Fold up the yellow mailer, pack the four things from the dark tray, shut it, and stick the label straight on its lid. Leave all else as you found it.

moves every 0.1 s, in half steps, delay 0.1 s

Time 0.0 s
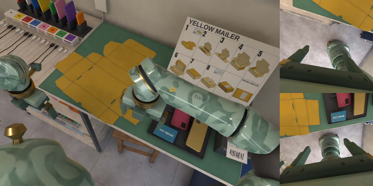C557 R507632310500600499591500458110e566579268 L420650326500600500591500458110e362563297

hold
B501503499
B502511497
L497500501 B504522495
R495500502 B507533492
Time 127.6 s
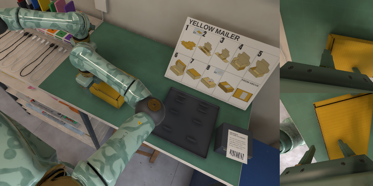C557 R461667363505600508554490584076e514622313 L450666399506600497582494443000e375609393

R499512502
R499514502
hold
hold
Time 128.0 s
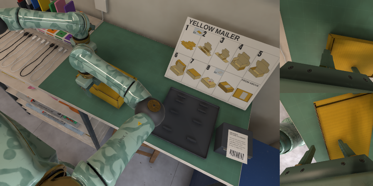C557 R461667363506599509554489584076e514622313 L450666399506600498582494443000e375609393

R500490500 L496510500
R507466499 L497492501
R544446481 L502478501500500506500
R581440459 L506468502500498506514
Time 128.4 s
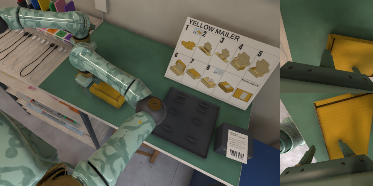C557 R462663363505600508554491584076e517617311 L450664399504600497582494443000e376607393

R606450445e574474422 L512466503497496507513
R610462441497500501496e572488412 L510468506497494507524
R611472437e569494403 L510468508499496508500
R611480432498500499493e560498399 L509468506499496508500
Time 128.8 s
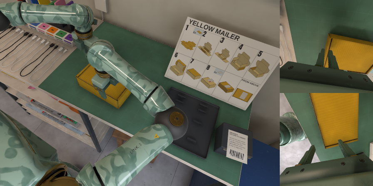C557 R484653351504600508553491584072e532613293 L452657400499600495584498445024e381602391

R612490430 L506480502
R610496430501500498494
R610500430
R611502428504498495494
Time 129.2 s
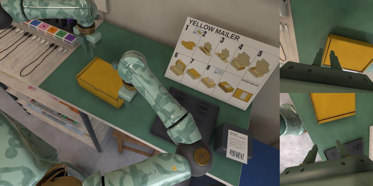C557 R507651337504600509553490584059e542615269 L453654401496600494584500446024e384600390

R611502426514496491500
R611500426525494486493
R610500425528494483500
R610500425530494484494
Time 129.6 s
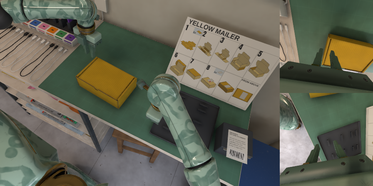C557 R530651322510597522549476583046e542618238 L453654401496600494584500446024e384600390

R609500427530492484500
R608498429530492484494
R608498429530492484500
R608500429532492485496
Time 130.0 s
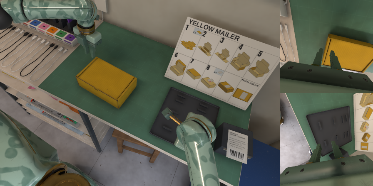C557 R553651307519588544541452578034e530607209 L453654401496600494584500446024e384601390

R608504429532492485500e442474429
R608506429532492485500e457500451
R606510428532492485500
R600514432532494485500
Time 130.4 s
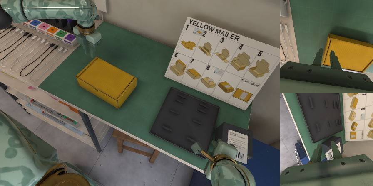C557 R576652292525573564530432567030e520605197 L453654401496600494584500446024e384600390

R582516445532494485500
R562514458530494484500
R533508477520496488500
hold
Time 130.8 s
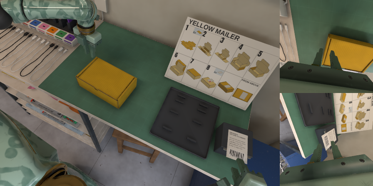C557 R593655281529554579519416551030e518613195 L453654401496600494584500446024e384601390

R500500500
R499500502500500500500
hold
hold
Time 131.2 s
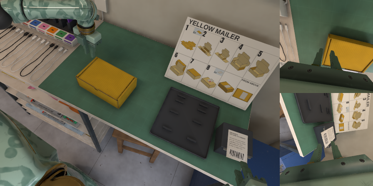C557 R593655281530553580518415549030e519614195 L453654401496600494584500446024e384601390

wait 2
R497498497
hold
R497498497
hold
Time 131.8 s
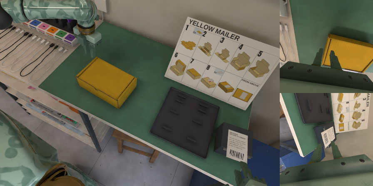C557 R593655280530553580518415549030e518613195 L453654401496600494584500446024e384601390

hold
R506520507500498500500
R511538515
R518540524
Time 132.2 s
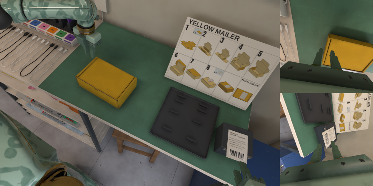C557 R594659282529553580518415550030e520615197 L453654401496600494584500446024e384601390

R518532531e528518528
R515514538e524514527
R513500538500500500500
R508496523
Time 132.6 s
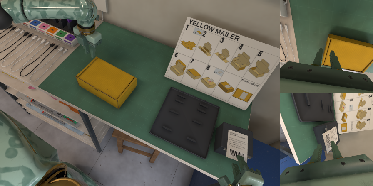C557 R598663289529553580518415550030e525617203 L453654401496600494584500446024e384601390

hold
hold
hold
R499494502500500500470
R499490502
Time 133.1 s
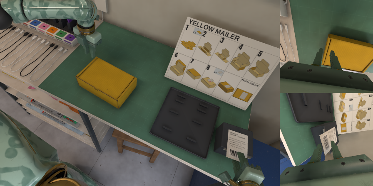C557 R598663290529553580518415550030e526617203 L453654401496600494584500446024e384601390

R499492502
hold
hold
R500454504492500503500
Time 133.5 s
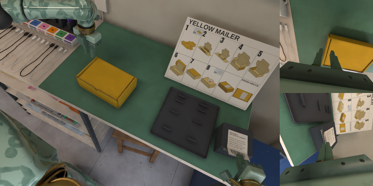C557 R598661291529552580518415549000e526617204 L453654401496600494584500446024e384601390

R499410514486502507500
R488400525484504507500
R476414538486506507500
R461442555488504508500
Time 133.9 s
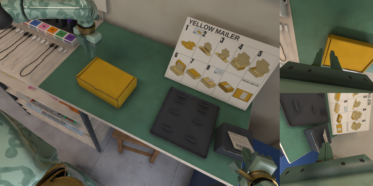C557 R597645295528560575522420556000e528613206 L453654401496600494584500446024e384601390

R444462570489504506500
R429482580490504504500
R420494587490504504500
R417502590491504505500
